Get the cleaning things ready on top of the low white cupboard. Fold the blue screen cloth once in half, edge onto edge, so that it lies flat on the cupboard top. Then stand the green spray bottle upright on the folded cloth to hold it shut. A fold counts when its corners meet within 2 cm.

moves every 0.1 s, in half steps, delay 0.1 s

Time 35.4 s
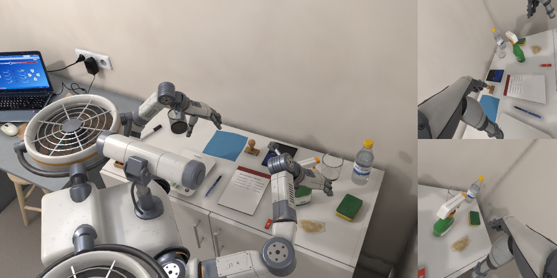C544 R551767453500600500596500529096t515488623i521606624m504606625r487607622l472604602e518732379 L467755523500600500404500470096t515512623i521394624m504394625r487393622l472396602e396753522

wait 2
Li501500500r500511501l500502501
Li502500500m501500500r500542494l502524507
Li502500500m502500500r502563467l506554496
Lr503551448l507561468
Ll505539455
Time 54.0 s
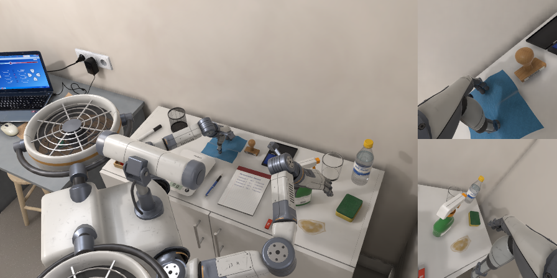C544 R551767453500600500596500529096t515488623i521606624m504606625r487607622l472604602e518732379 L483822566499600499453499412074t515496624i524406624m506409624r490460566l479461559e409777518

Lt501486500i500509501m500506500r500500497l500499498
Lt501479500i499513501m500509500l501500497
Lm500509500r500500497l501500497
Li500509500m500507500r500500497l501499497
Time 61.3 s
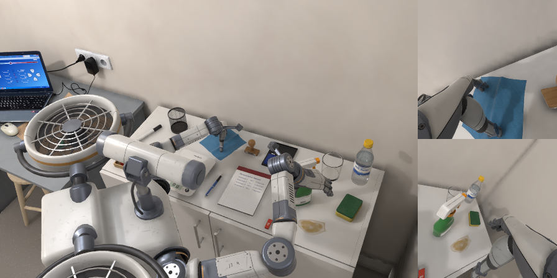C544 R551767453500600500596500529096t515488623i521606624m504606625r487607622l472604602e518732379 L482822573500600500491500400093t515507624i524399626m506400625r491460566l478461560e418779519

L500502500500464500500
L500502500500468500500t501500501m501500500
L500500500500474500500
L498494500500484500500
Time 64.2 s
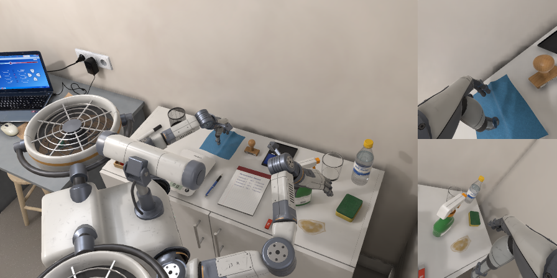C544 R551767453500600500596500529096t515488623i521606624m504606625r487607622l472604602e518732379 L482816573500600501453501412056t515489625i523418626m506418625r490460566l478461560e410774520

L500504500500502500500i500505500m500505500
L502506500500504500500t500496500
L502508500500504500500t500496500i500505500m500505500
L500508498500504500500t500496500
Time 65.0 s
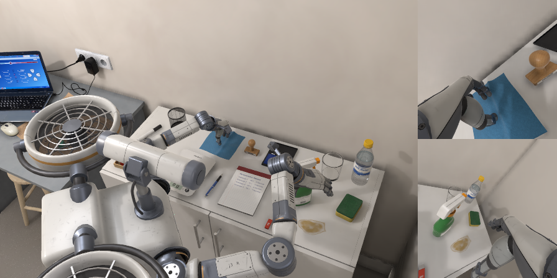C544 R551767453500600500596500529096t515488623i521606624m504606625r487607622l472604602e518732379 L482818573500600501449501414038t515481625i523428626m506428625r490460566l479461560e409775520

L500508500t500497499i500503499m500501499
L500506500498502500500t500491498i500506499m500504499r500500499l500500499
L502504498498502500500t500496499i500503499m500502499r500500499
L500502500500502500500t500492498i500504499m500504499r500500498l500500498
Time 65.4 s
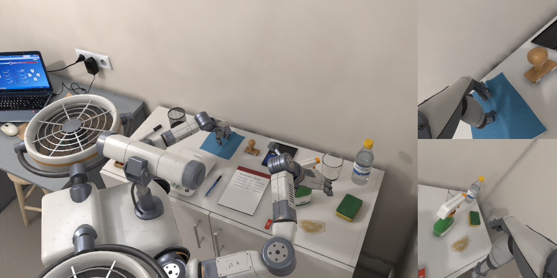C544 R551767453500600500596500529096t515488623i521606624m504606625r487607622l472604602e518732379 L482820572500600500448500415026t515474624i523434625m506432625r490460566l479461559e409775520

L500502500t500503501i500498501m500499501r500500501l500500501
L500506500t500498500i500501500m500501500r500499500l501500500
L500510500t500503501i500497500m500498501r500500501l500500501
L500512500
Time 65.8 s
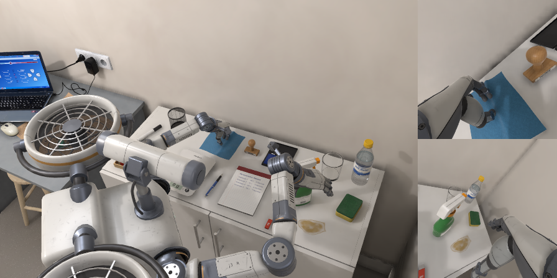C544 R551767453500600500596500529096t515488623i521606624m504606625r487607622l472604602e518732379 L482821572500600500447500415024t515472624i523434625m506433625r490460565l479461559e409775519

L500512500
L500508500
hold
Li500500501
Lt500501501
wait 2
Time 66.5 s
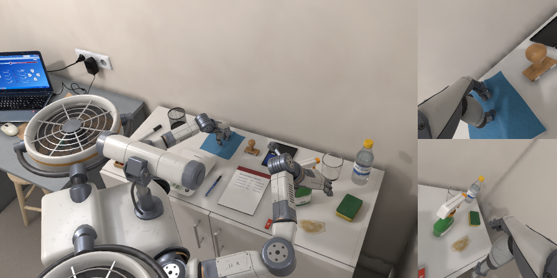C544 R551767453500600500596500529096t515488623i521606624m504606625r487607622l472604602e518732379 L482822573500600500447501415027t515474624i523432626m506432625r490460566l478461559e410776519

hold
Lt500499500i500502500m500501500
Lt500495499i500503499m500502499
Lt501489497i500506498m500505498r500500498l501500498
Lt501483496i499508498m500507498r500500497
Lt501486496l501500497
Lt501490497i499504499m500504499r500500497
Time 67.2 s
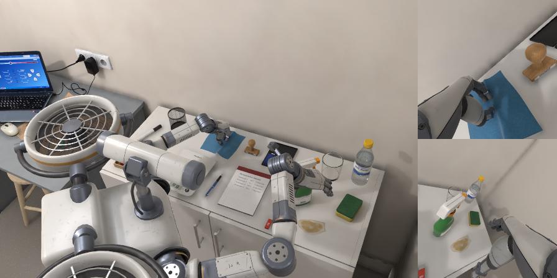C544 R551768453500600500596500529096t515488623i521606624m504606625r487607622l472604602e518732379 L482822572500600500447500415012t516465622i523438624m506437624r490460564l479461558e410776519

Lt501494498i500503499m500504499r500500497l501500497
Li500503499
Li500503500r500500497l500500498
Lt500498500m500502500l500500498
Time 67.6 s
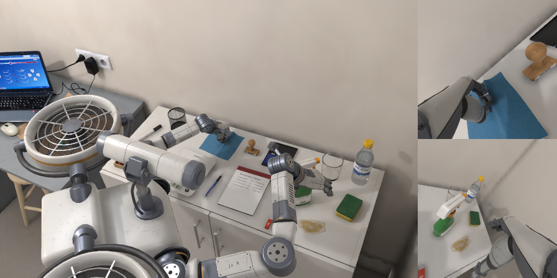C544 R551767453500600500596500529096t515488623i521606624m504606625r487607622l472604602e518732379 L482823572500600500447500415000t517455620i523443623m506442622r490460561l479461555e410776519

Lt500497500i500503500r500499497l500500498
L500504500t500496499i500503500m500502500l500499498
Lt500496499i500504500m500502500
L500498498t500495498m500503499r500499499l500499499
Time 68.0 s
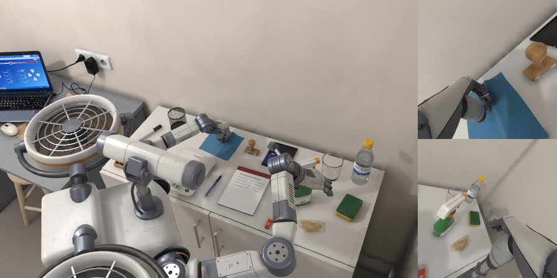C544 R551767453500600500596500529096t515488623i521606624m504606625r487607622l472604602e518732379 L482822573500600500447501415000t516454620i523445623m506444622r490460558l479460552e410776519

L500492498i499504499l500499499
L500484500t501494498i499505498m499503499r499499499l500499499
L500480500t499508504i501500501m500499503r500501509l501502508
L500484500t500505502i500499500m500497502r500501508l501502508
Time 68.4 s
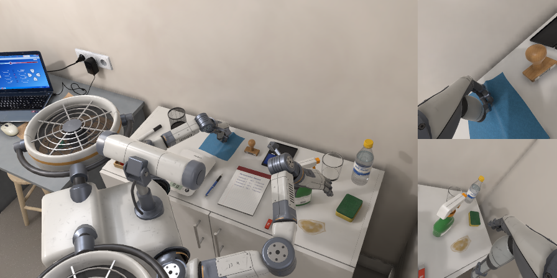C544 R551768453500600500596500529096t515488623i521606624m504606625r487607622l472604602e518732379 L482821572500600500447500415000t516454620i523445624m506446622r490459557l478459551e409775519

Lt500497499i499503499m500501500r500500504l500501504
Lt500501500i500499500m500500501r500500502l500500502
Lt500495499i500502500m500503500r499500500l500500499
Lt501491497i499505498m500504498r500500498l501500498
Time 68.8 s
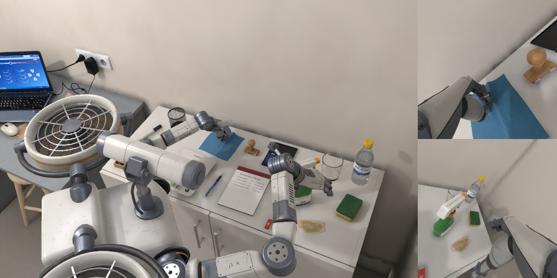C544 R551767453500600500596500529096t515488623i521606624m504606625r487607622l472604602e518732379 L482819572500600500447500415000t515457622i523446624m506445624r490460564l479461558e409775520

Lt501493498i499504499m500504498r500500498l501500498
Lt500501500i500501500m500499500r500499500l500499500
L500502498500502500500t500510502i501495501m500494501r500500502l500500502
Li501496501m500496502
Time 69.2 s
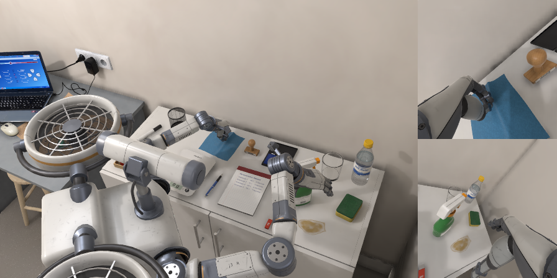C544 R551767453500600500596500529096t515488623i521606624m504606625r487607622l472604602e518732379 L482819572500600500447500415000t515455622i523446625m506446624r490460563l479461557e409775520

L502502498t500512502i501492501m500492501r500500502l500500502
Lt500505501i500496500m500497501r500500502
L500502498502502500500t500507501i500493500m500493500l500500501
L500502498t500502500i500498500m500498500
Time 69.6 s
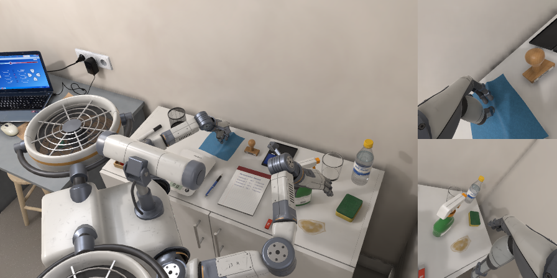C544 R551767453500600500596500529096t515488623i521606624m504606625r487607622l472604602e518732379 L482819572500600500446500416014t515467624i524439625m506439625r490460566l479461559e409775519

L500502498500502500500t500507500i500494500m500494500
Lt500502500i500498500m500499500
L500502498t500507500i500494500m500494500
L500502498500502500500t500501500i500498500m500498500
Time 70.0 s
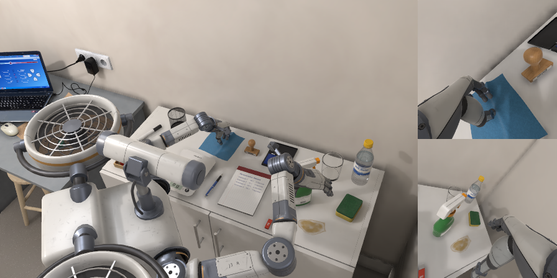C544 R551767453500600500596500529096t515488623i521606624m504606625r487607622l472604602e518732379 L482819572500600501445501416024t515472624i524434625m506434625r490460566l479461560e409775519

Lt500505500i500495500m500495500
L502502498
Lm500497500
hold
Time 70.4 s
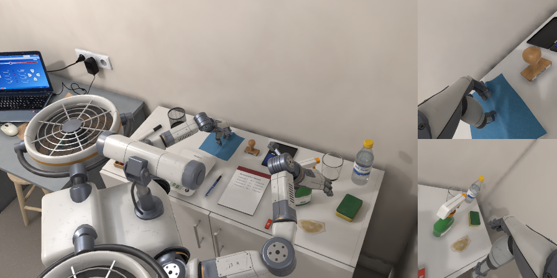C544 R551767453500600500596500529096t515488623i521606624m504606625r487607622l472604602e518732379 L482820571500600501444501417032t515477624i524429625m506429625r490460566l479461560e408775519

L500502500
L498506500
L498512500
L500516500
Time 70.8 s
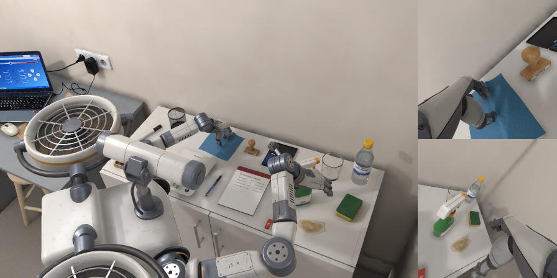C544 R551767453500600500596500529096t515488623i521606624m504606625r487607622l472604602e518732379 L482820571500600501444501417035t515478624i524428625m506428625r490460566l479461560e408775519

L502514500
L500514500
L498516500500500500500
hold
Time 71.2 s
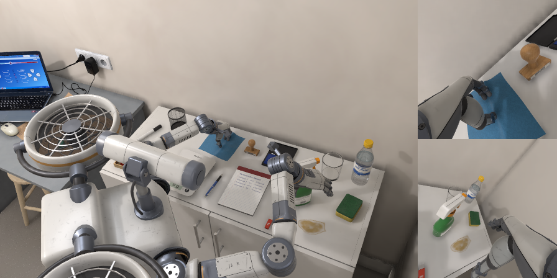C544 R551767453500600500596500529096t515488623i521606624m504606625r487607622l472604602e518732379 L482822571501600501444501417036t514479624i524428625m506428625r490460566l479461560e409776519

L498516500500500500500
Lt502498500
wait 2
Lt502497500
Lt502498500
Lt502493499i500503499m500503499r500500499l500500499
L498516502t502486498i499506499m500506498r500500497l501500497
L501516504t502481496i499508498m500508497
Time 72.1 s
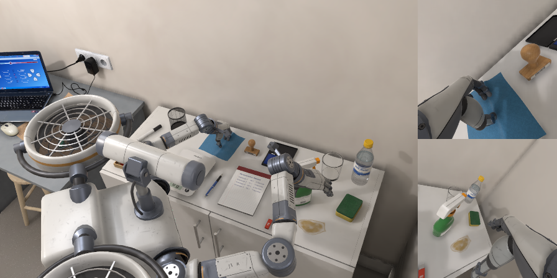C544 R551767453500600500596500529096t515488623i521606624m504606625r487607622l472604602e518732379 L482822571501600501444501417035t514480624i524430625m506430625r490460566l478461559e409776519

L501514506502500500500m500506498r500500497
L501514506t502487497i500505499m500505499r500500497l501500498
L501510504t501493499i500504500m500504500l500500498
L500508502r500500497l500500498
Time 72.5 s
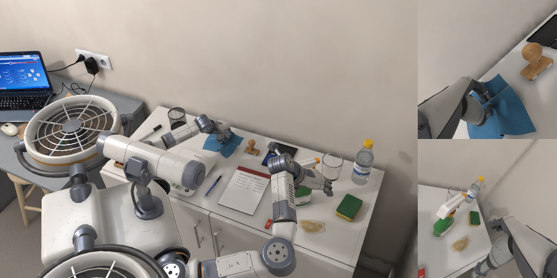C544 R551767453500600500596500529096t515488623i521606624m504606625r487607622l472604602e518732379 L483823573502600502444502417007t516461620i523439623m506438623r490460561l479461555e409777519

L500510502t500496500i500503501m500504500r500500497l500500498
L500510502t500496499i500503500m500504500l500499498
L498508502t500496499i500503500m500504500r500499497l500499498
L498510502t500496499i500503500m500504500l500499498
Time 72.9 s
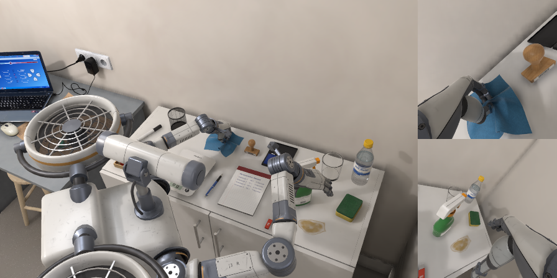C544 R551767453500600500596500529096t515488623i521606624m504606625r487607622l472604602e518732379 L484823573502600502444503417000t516457620i523443623m506442623r490460559l479460553e410777519

L500508502t500496499i500503500
Lt500495499i500503500m500503499r499499499l500499499
L498510500t500494498i499503500m499504499
Lt501493498i499503500r500498499l500499499
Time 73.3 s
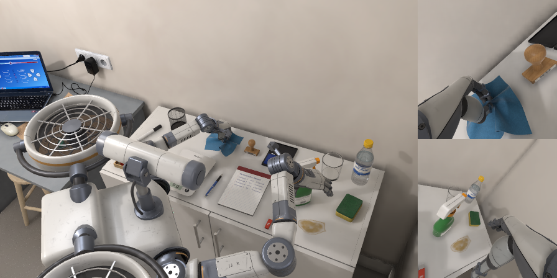C544 R551767453500600500596500529096t515488623i521606624m504606625r487607622l472604602e518732379 L484823574502600502444503417000t516458621i523445623m506444623r490459557l478459551e411776519

hold
Li500504499m500503499
L498504498t501492497
L498498498m500503499
L498492500t501491497
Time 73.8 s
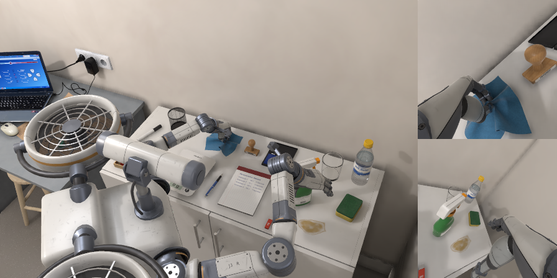C544 R551767453500600500596500529096t515488623i521606624m504606625r487607622l472604602e518732379 L484822574502600502444503417000t516458621i523445624m506447623r490457556l478458551e411776519

L498484500i499505499
L500482500502500500500m500503499
L500486500m500504499e497488505
L500492500t501491497i499506498
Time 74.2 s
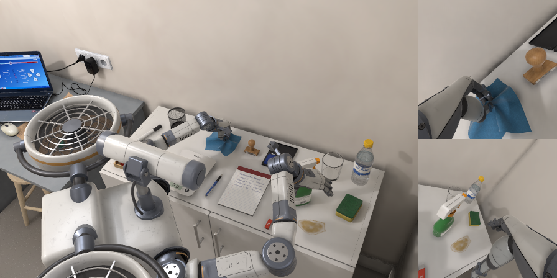C544 R551767453500600500596500529096t515488623i521606624m504606625r487607622l472604602e518732379 L484820574501600502444502417000t516457622i523445624m506447623r490457556l478458551e410775520

hold
Lm500504498
Lt501490496i498507498
hold
L503494505502500498500t500491497i499506498
L509484514505500497500t500492497
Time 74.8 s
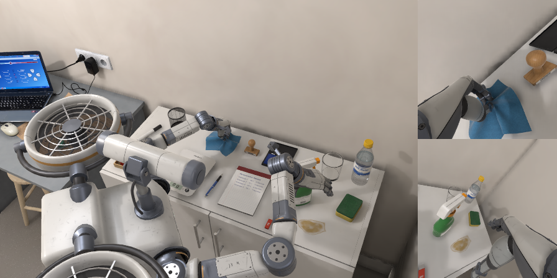C544 R551767453500600500596500529096t515488623i521606624m504606625r487607622l472604602e518732379 L484819574501600502444503417000t516457622i523445625m506447624r490457556l478458551e410774520

L515474521509500494500m500504499
L517470523512500491500t500493498i499505498m500503499
L515472523516500488500t500494498
L515476521516500488500t500495499i499504499
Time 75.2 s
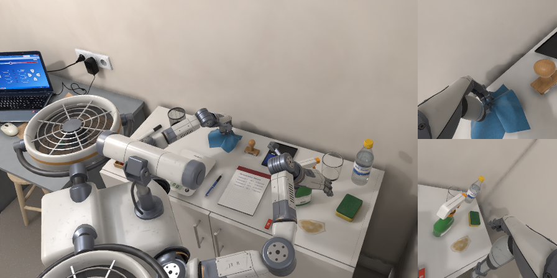C544 R551767453500600500596500529096t515488623i521606624m504606625r487607622l472604602e518732379 L487814578506599508444510418000t516457622i524446625m506447624r490457556l478458551e411773521

L511482512516500490500t500496499m500502499
L504482499516500490500t500497499i499503499r499500500
L493484485514502489500t499498500m500501500l500500501
L486488474514502489500t499500500i499502499r500500501
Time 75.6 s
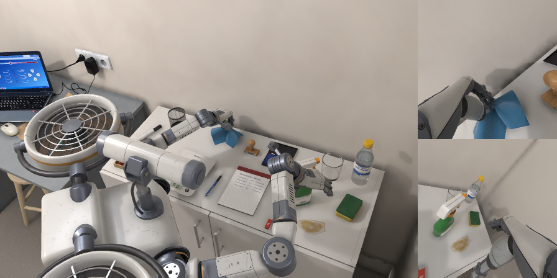C544 R551767453500600500596500529096t515488623i521606624m504606625r487607622l472604602e518732379 L489809581514597522446526420000t516457623i524445625m506447624r490457556l478458551e408776518

L487490476512500491500t499501500r500501503l501501502
Li500501500r500501504l501501503
Lt500501500m500500501r500501504l501501503
L500502500m500499500r500501503l501501503
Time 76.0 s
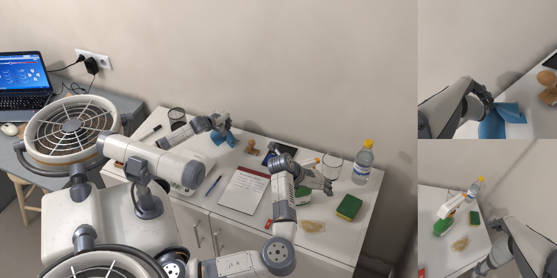C544 R551767453500600500596500529096t515488623i521606624m504606625r487607622l472604602e518732379 L486807577519594528448534422000t516459623i523446625m506447625r490458559l478459553e404780515

Lt500501501r500501503l500501503
hold
Lr500500502l500500502
hold
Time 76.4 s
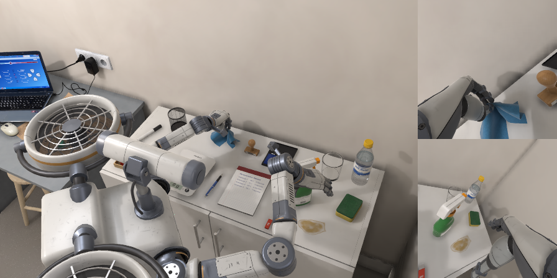C544 R551767453500600500596500529096t515488623i521606624m504606625r487607622l472604602e518732379 L486807577519594528447534422000t515460624i524446625m506446625r490459563l478460557e404780515

Lr500500501
hold
hold
L500506500493500506500r500500501l501500501
L498514502484500512500
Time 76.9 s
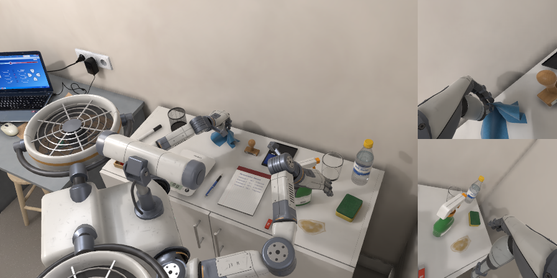C544 R551767453500600500596500529096t515488623i521606624m504606625r487607622l472604602e518732379 L486807577519594528447534422000t515460624i524447625m506446625r490459564l478460558e404780515

L498520502480500512500
L498524498480500512500
L496524499482500512500
L496524499482498512500
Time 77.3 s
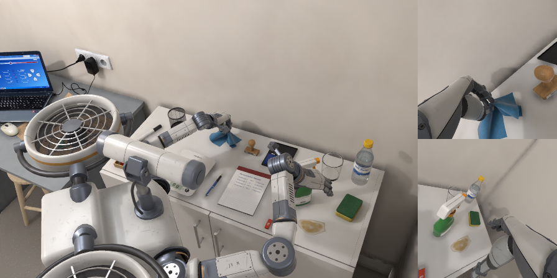C544 R551767453500600500596500529096t515488623i521606624m504606625r487607622l472604602e518732379 L486811577511598515445519419000t515460624i524447625m506446625r490459565l479460558e407775519

L495526497484498512500
L497524496488500509500e512488510
L497522496493500506500
L498520498496500503500
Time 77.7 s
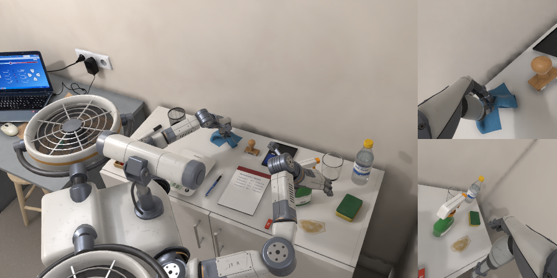C544 R551768453500600500596500529096t515488623i521606624m504606625r487607622l472604602e518732379 L485817575503600503444504417000t515460624i524447625m506446625r490459565l479460559e411772521

L498518498
L500514500498500500500
L500508500
hold
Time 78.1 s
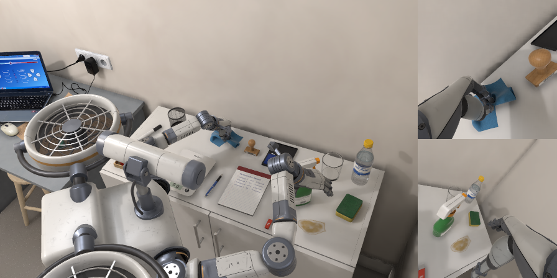C544 R551767453500600500596500529096t515488623i521606624m504606625r487607622l472604602e518732379 L485821575501600501444502417000t515460624i524447625m506446625r490459565l479460559e411773521

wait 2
Lt500501500i500499500m500500501
L500498500t500503500i500497500m500497501r500501501
Lt500507500i500493500m500493500l500501501
L500494500
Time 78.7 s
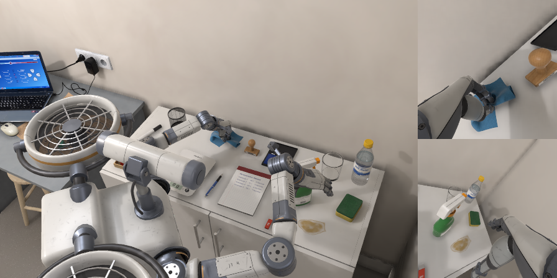C544 R551767453500600500596500529096t515488623i521606624m504606625r487607622l472604602e518732379 L485821575501600501444502417002t515462624i524445625m506445625r490460565l479460559e411773521

L500490500t500508500i500492500m500492500
L500486500502500500500
L500488500505500497500t500506500i500493500m500494500
L498490498509500494500t500505500i500495500m500495500
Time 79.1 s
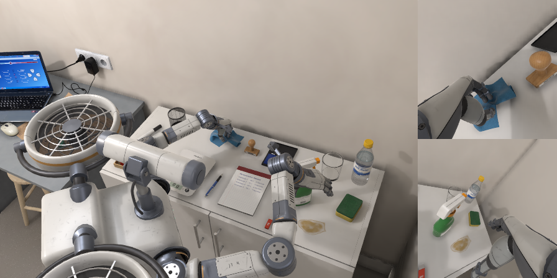C544 R551767453500600500596500529096t515488623i521606624m504606625r487607622l472604602e518732379 L485819575501600502444503417019t515470624i524436625m506436625r490460566l479461559e411773521

L496492499514502491500t500506500i500494500m500494500
L494490499518502488500t500505500i500495500m500495500
L493490497519500486500t500505500i500495500m500495500
L493490497519500486500t500506500i500495500m500495500
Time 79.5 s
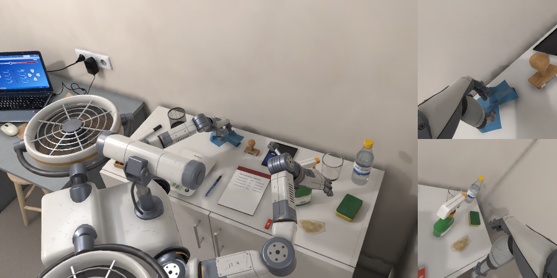C544 R551767453500600500596500529096t515488623i521606624m504606625r487607622l472604602e518732379 L483816576509599514445516418032t515477624i524429625m506429625r490460566l479461559e406775519

L494490499519500486500t500505500i500495500m500495500
L494488499519502486500t500506500i500495500m500495500
L494488499519502486500i500496500m500496500
L492490500520500488500t500504500i500497500m500497500
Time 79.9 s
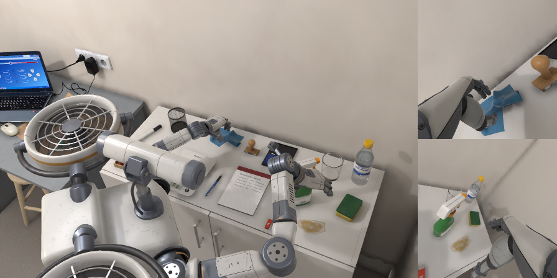C544 R551767453500600500596500529096t515488623i521606624m504606625r487607622l472604602e518732379 L482813576520594528447534422045t515483624i524423625m506423625r490460566l479461559e401781513

L494492499516500490500t500502500
L496494499512500491500
L498498500507500494500
hold
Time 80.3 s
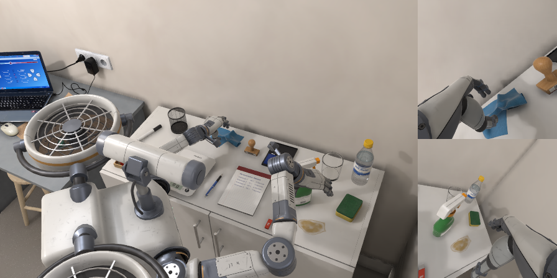C544 R551767453500600500596500529096t515488623i521606624m504606625r487607622l472604602e518732379 L481811577526588539451547427049t515485624i524421625m506421625r490460566l479461559e398786507

L500500500
hold
L500502500
L498512500
L498522500
L496530501
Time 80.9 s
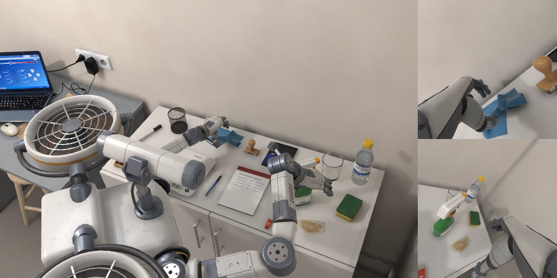C544 R551767453500600500596500529096t515488623i521606624m504606625r487607622l472604602e518732379 L481812577526588539451547427049t515485624i524421625m506421625r490460566l479461559e398787506

L496530501
L498524500
L498516500
L493510495
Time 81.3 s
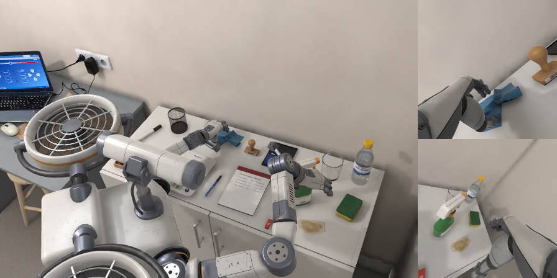C544 R551767453500600500596500529096t515488623i521606624m504606625r487607622l472604602e518732379 L480818577526588539451547427049t515485624i524421625m506421625r490460566l479461559e399789504

L484508493
L475508487t500504500
L466508483t500506501
L462506485t499507501
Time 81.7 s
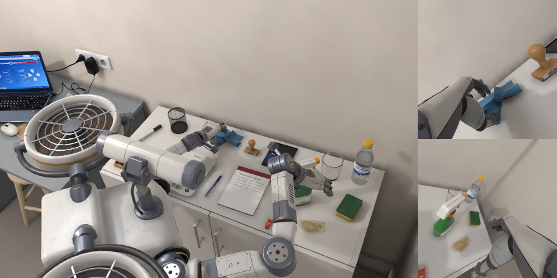C544 R551768453500600500596500529096t515488623i521606624m504606625r487607622l472604602e518732379 L477818575527588539451547427045t515481624i524421625m506421625r490460566l479461559e396790502

L461506490t499508501
L460508492t499509501e467484487
L458510496498500500500e467482487
L457510501t498510500e471484488
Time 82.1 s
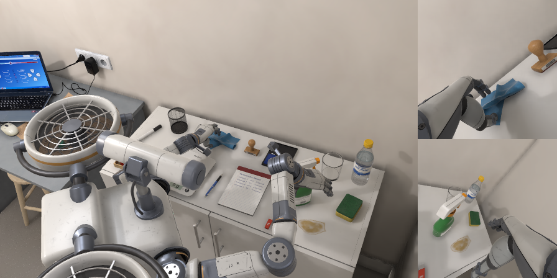C544 R551767453500600500596500529096t515488623i521606624m504606625r487607622l472604602e518732379 L469818573527588539451548427046t516482624i524421625m506421625r490460566l479461559e389788498

L458510505t497511500e473484489
L466510505
L475508505t497511500
L485500505t497511500
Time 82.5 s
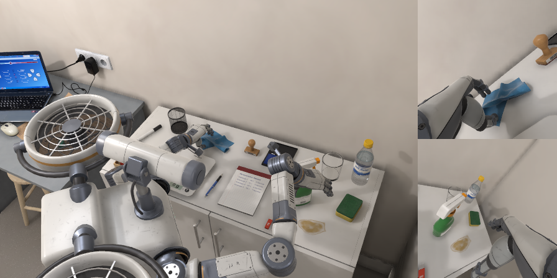C544 R551767453500600500596500529096t515488623i521606624m504606625r487607622l472604602e518732379 L462818573527588539451548427047t516483624i524421625m506421625r490460566l479461559e384784496

L493488504t497511500
L496478501t497509500
L498474500t499502500
L502482498t501494500
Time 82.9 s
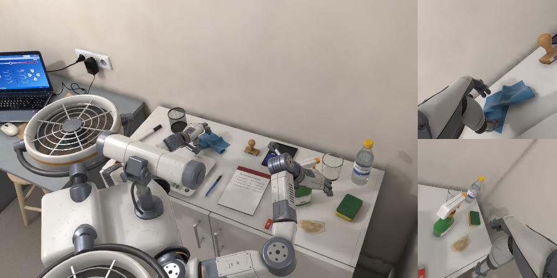C544 R551768453500600500596500529096t515488623i521606624m504606625r487607622l472604602e518732379 L460815574526588539451547427058t513494624i524421625m506421625r490460566l479461559e382781497

Lt502492500
Lt502493500
L500500502
hold
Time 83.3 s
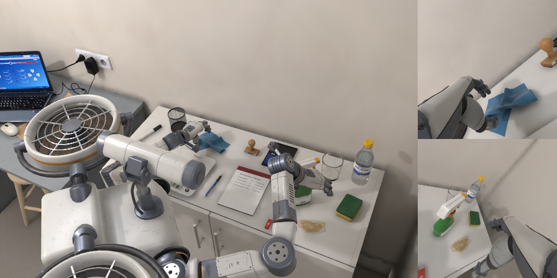C544 R551767453500600500596500529096t515488623i521606624m504606625r487607622l472604602e518732379 L460813574526588539451547427051t515487624i524421625m506421625r490460566l479461559e381780497

L500500500498500500500t500501500i500499500m500499500
L504500501493496504500t500501500
L507500505485492507500t500502500i500498500m500498500
L512502508478488513500
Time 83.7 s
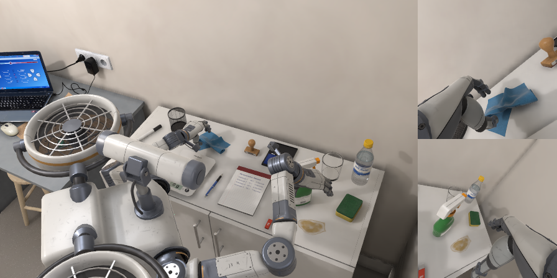C544 R551767453500600500596500529096t515488623i521606624m504606625r487607622l472604602e518732379 L460813574525589537451545425051t515487624i524420625m506420625r490460566l479461559e382780499

L514502509473486516500t500502500i500497500m500497500
L517500511471486516500m500498500
L515500511471486516500t500502500i500498500m500498500
L515500511473484516500
